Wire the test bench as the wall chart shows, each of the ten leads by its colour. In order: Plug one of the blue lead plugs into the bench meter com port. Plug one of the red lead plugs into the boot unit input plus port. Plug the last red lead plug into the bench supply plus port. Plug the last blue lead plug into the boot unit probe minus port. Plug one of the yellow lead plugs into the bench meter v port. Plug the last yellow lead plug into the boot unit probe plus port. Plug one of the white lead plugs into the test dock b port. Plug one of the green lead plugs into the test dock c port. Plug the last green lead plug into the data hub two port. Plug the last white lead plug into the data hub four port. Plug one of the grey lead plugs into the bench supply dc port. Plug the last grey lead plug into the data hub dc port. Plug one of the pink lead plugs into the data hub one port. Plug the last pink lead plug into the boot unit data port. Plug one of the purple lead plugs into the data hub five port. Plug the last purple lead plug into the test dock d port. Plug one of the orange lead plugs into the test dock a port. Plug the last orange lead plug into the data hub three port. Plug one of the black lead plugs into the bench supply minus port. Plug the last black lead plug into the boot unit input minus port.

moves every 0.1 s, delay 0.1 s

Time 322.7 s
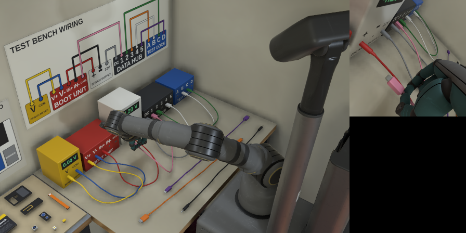C537 R475736511494600503564501577000t515534590i516545591m506538552e526669445

R498502501500499501500
hold
hold
R494504507500498499500
R486508512501496496500
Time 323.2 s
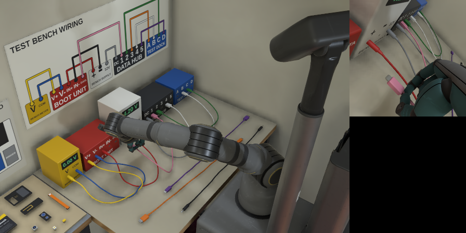C537 R474738511493600503563502577000t515534590i516545591m506538552e525670445

R477513520502494494500
R472516523502493493500
R474513522501494495500
R480510517
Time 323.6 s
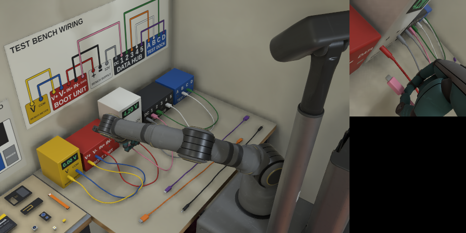C537 R468741515498600504559498580000t515534590i516545591m506538552e520676449

R486505512500498499500
R491502508
R493500506
R495500505
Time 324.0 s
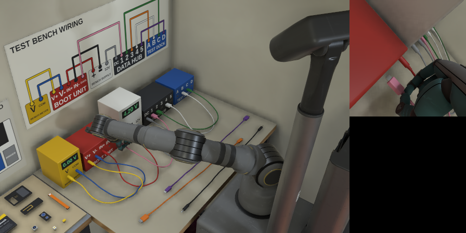C537 R462743520501600505557495582000t515534590i516545591m506538552e515683455

R496500504
R496499504
R496499504
R496499505
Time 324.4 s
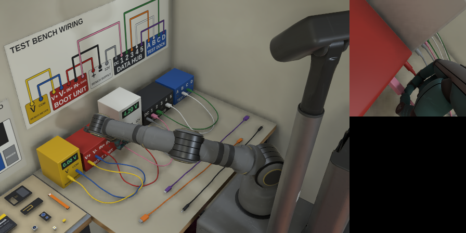C537 R461743520501600505557495582000t515534590i516545591m506538552e515684457

hold
R497500504
hold
hold
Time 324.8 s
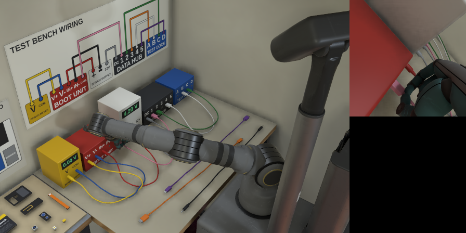C537 R461743521501600505557496582000t515534590i516545591m506538552e515684457

hold
R496500503500504500500
R494501502500507500500
R493501503500507500500
R493501504
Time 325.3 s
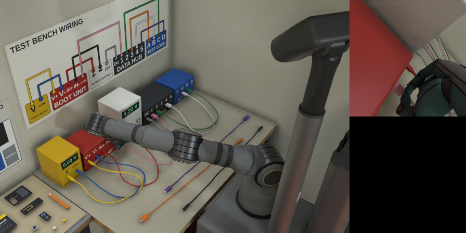C537 R460743521501600505560495580000t514534590i516545592m506538552e514685458

R493500505
R494500505
R494500505
hold
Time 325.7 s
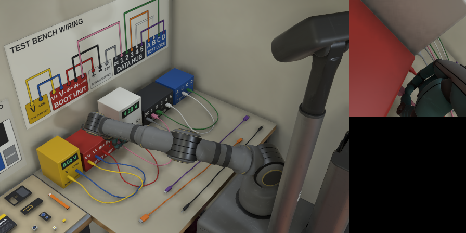C537 R459743521502600505562495578000t514534590i516545592m506538552e513688461

R497501503500498500500
R500501502500496500500
R503500501500494500500
R504500500500493500500
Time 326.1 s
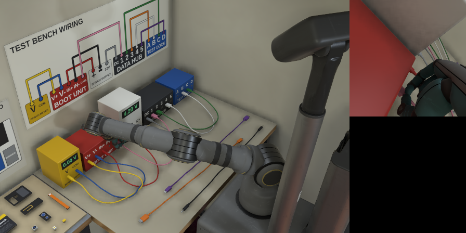C537 R460743521501600505561495579000t514534590i516545592m506538552e513687461

R504500500
hold
hold
hold
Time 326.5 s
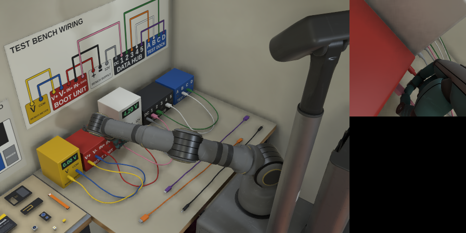C537 R460743521501600505557495582000t515534590i516545592m506538552e515684457

hold
Ri505479482
Rt503517488i504484488m500499502
Rt501504496i501496496m500498506
Rt500495500i500505500m500500507
Rt499493500i499507500m500500506
Rt499494501i499507501m500500504
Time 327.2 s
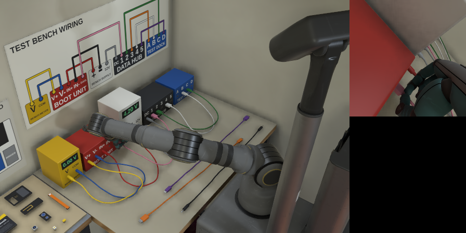C537 R460743521501600505557495582000t515532590i516547591m506537558e515684457

Ri499503501m500500503
Rt500499500
Ri500499500
R501498501
R502495500
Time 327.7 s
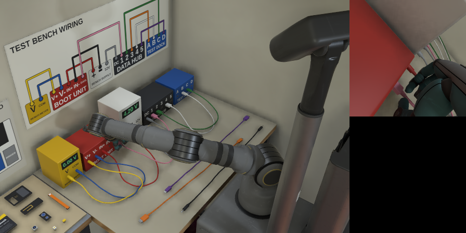C537 R461743521501600505557495582004t514527590i515552592m506537562e515684457

R505486499
R510478498499501500500
R525473504499507500500
R541473512499514501500e513477492
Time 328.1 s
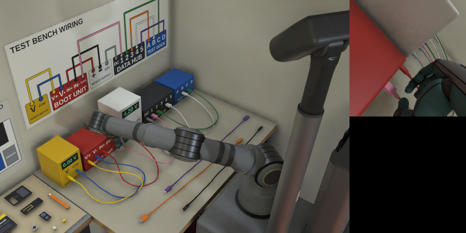C537 R462739521501600505557496582004t514527590i515551592m506537562e516682456

R559477522499521501500
R570481528499526502500
R578484532499529501500
R581487533499531501500
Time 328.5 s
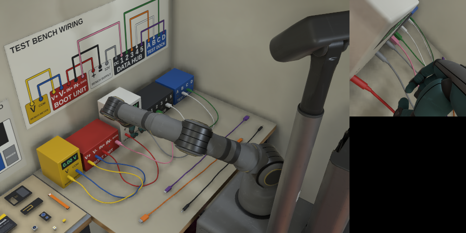C537 R482732528500600504575498566004t514527590i515551592m506537562e521673455

R583490534500531501500
R583493534500531502500
R583496534500531502500
R583498534500531502500
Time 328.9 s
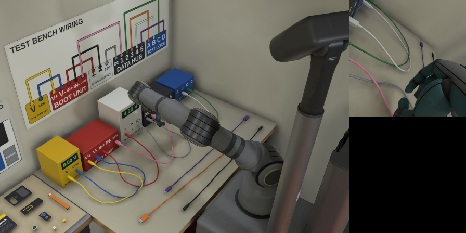C537 R506729538499600503592500538004t514527590i515551592m506537562e524667459

R582501534500531501500
R582503533500532501500
R582506533500531501500
R582509533501531501500
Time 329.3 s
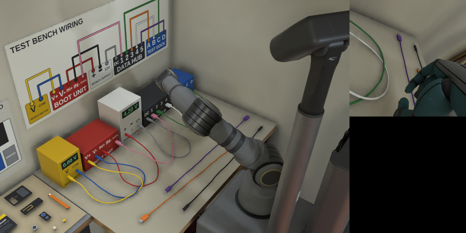C537 R531730549498600503600502506004t514527590i515551592m506537562e526666469

R582511533501531501500
R581514533502531502500
R581516533502531502500
R578518532502529501500
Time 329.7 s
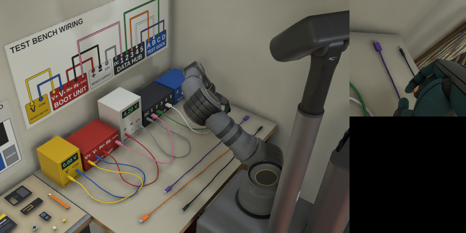C537 R556734559498600505596504473004t514527590i515551592m506537562e527669485

R570518528501526501500
R558515523501522501500
R539510515
R522505508501508500500
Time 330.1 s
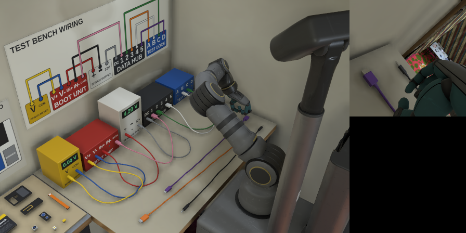C537 R575739567498600507586505450004t514527590i515551592m506537562e533674501

hold
R502501501
hold
hold
hold
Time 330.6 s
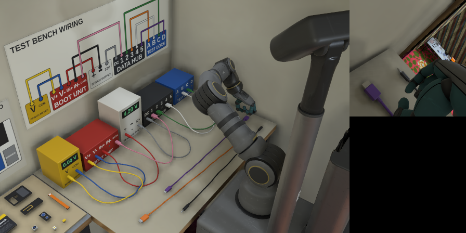C537 R577739568499600507585505448004t514527590i515551592m506537562e534675502

hold
R502508505t500498501i500502500
R505516511
R508524515t500498500
R509526517
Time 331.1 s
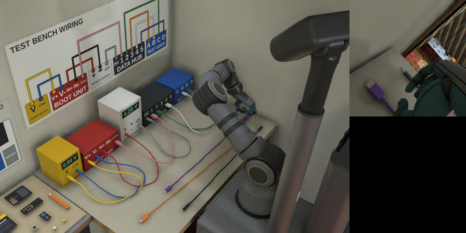C537 R578742570499600507585505448006t514526591i515553592m506537562e534676503

R506526512
R504523508
R501516503
R502509500
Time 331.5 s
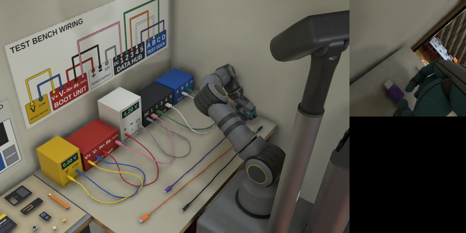C537 R580750573499600507585505448007t514525590i515553592m506537562e535682509

R507504494
R512502489e497497496
R510501487e495496493
R503502488
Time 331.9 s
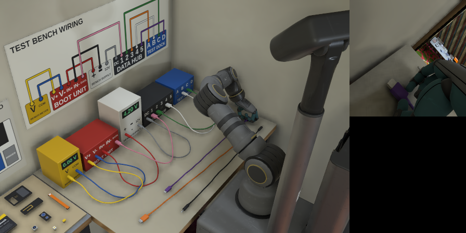C537 R582751572499600507585505448007t514525590i515553592m506537562e535681509

R498503493
R496504497
R497503500
hold
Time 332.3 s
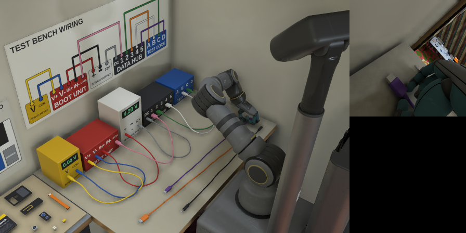C537 R582752569499600507585505448007t514525590i515553591m506537562e534681507

hold
hold
Rt500501500
Rt500505500i500495500
R499502500
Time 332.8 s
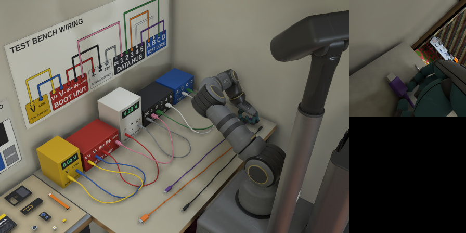C537 R582752569499600507585505448007t514526590i515553591m506537562e533681507

hold
Rt500502500i500496500
Rt500497500i500496501
Ri500496501
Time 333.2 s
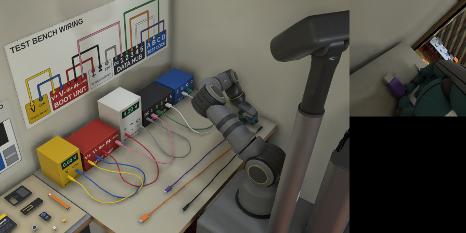C537 R582752569499600507585505448000t515530590i515548591m506537562e533681507

Ri500496501
Rt500502500i500499500
Rt502513494i502491494m500500499
Rt503521488i504484488m500500497
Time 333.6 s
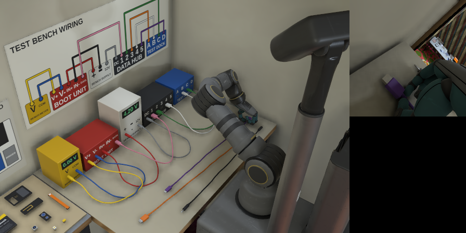C537 R582752569499600507585505448001t514527590i516544591m506537562e533681507

R500501501t504523484i505481484
Rt503522485i504482485m500500497
Rm500500497
Ri504481485
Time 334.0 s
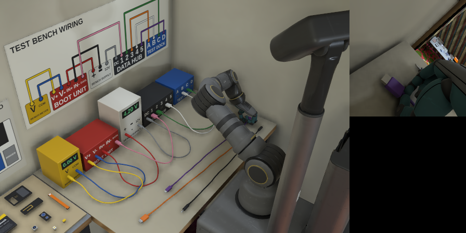C537 R581752569499600507585505448000t515532589i516543590m506537559e533681507

Rm500500497
Rt503522485
R500498501i505480484m500500498
R500492501t503521486i504481485m500500498
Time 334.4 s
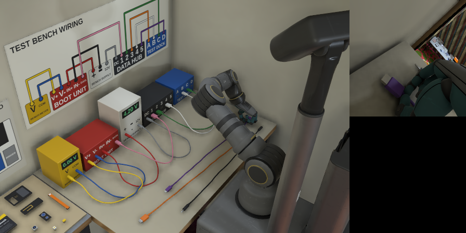C537 R581752569499600507585505448000t515532589i516543590m506537555e533681507

R496482501500497500500t503519488i504483487
R489472502500492500500
R474464503500482500500t503520487i504482486m500501500
R458460505500470499500t503521486i504481485
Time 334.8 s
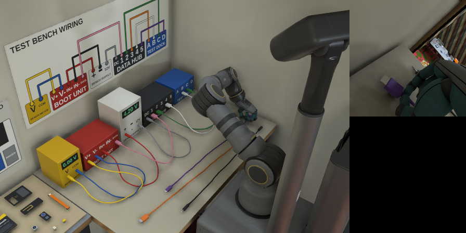C537 R580747570498600507587505451000t515532590i516543591m506537554e533678504

R446462507500462499500
R439467508500457499500t504522484i505480483
R437474509500455499500
R437481509500454499500
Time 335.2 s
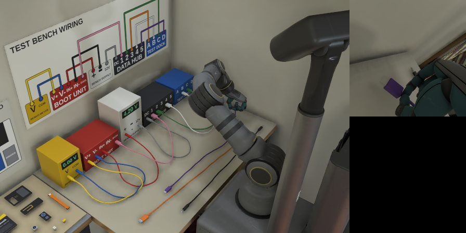C537 R564736572496600506599504488000t515532591i516543592m506538554e529670492

R436488509501454499500t504523482i505479481m500500499
R436495508501454499500
R436502508501454500500
R437509508501455500500
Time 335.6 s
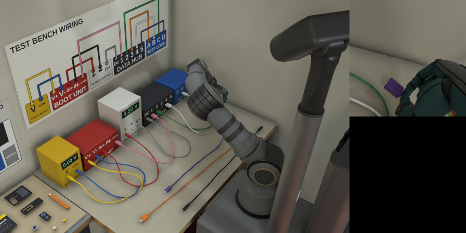C537 R545732574495600505593503536000t515533591i516543592m506538553e529666483

R441513508501458500500
R449515507501464500500
R464513505501474500500
R479508503
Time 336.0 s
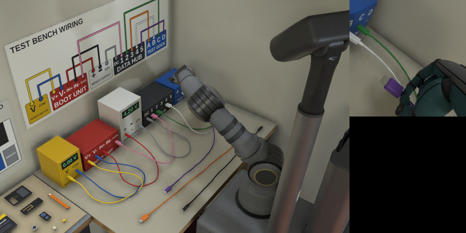C537 R529735576494600503573502569000t515533591i516543592m506538553e529665481

hold
R498501501500498501500
R500500501
hold
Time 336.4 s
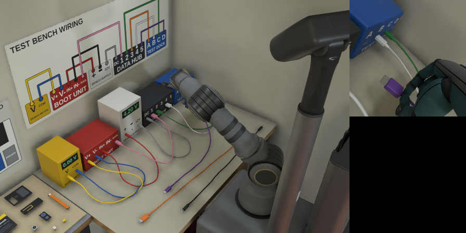C537 R523737577494600503563502578000t515533591i516543592m506538553e529665481

hold
R496503504501500499500
R489507509501501498500
R481512515502502497500
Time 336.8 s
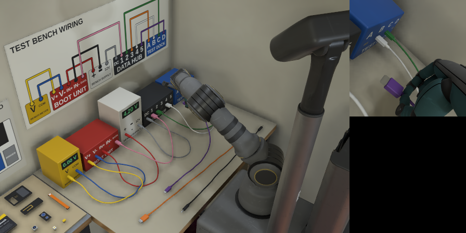C537 R523738577493600503563502578000t515533591i516543592m506538553e529665481

R474515521502502497500
R474514520502502497500
R478511517
R484506512
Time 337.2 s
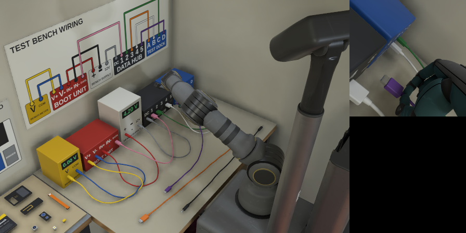C537 R515742583497600505565498576000t515533591i516543592m506538553e524674487

R490502509
R493500506
R495500505
R495500504
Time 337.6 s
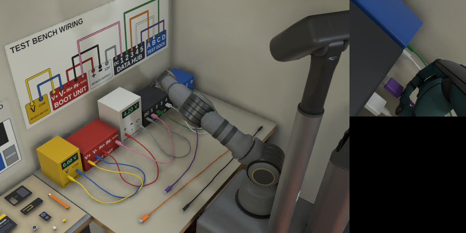C537 R512743586498600505565497576000t515533590i516543592m506538553e523677489

R495500504
R496500503
R495500503
hold
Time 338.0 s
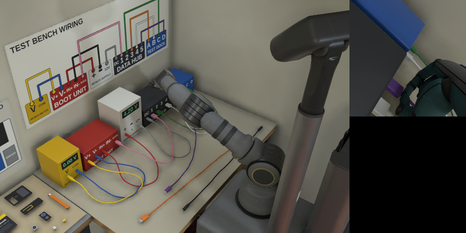C537 R512743586498600506565497576000t515533591i516543592m506538553e523678490

R496500503
hold
hold
hold
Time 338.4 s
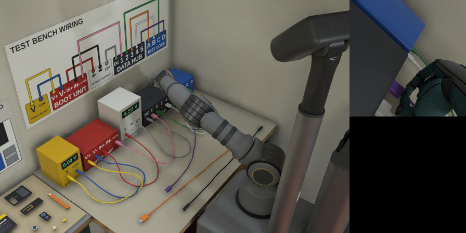C537 R511743587498600506565497576000t515533591i516544592m506538553e523679491

R495499502500503501500
R493500502500507501500
R491500503
R490500504
R490500505
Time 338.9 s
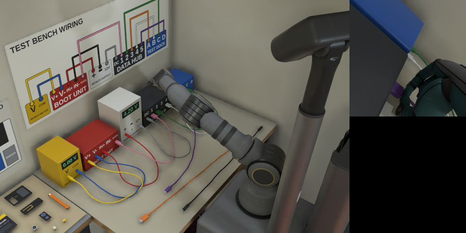C537 R510743586497600506569498572000t515533591i516544592m506538553e523680492

R491501505
R492500504501500500500
hold
R495500502501498500500
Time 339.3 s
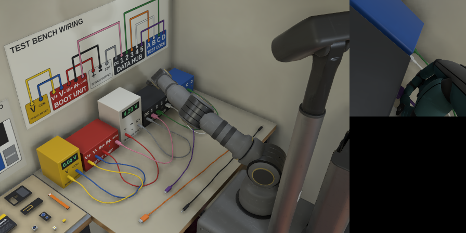C537 R510743587497600506570498571000t514533591i516544592m506538553e523682493

R499500501500495500500
R501500500500494500500
R503500499500493500500
hold
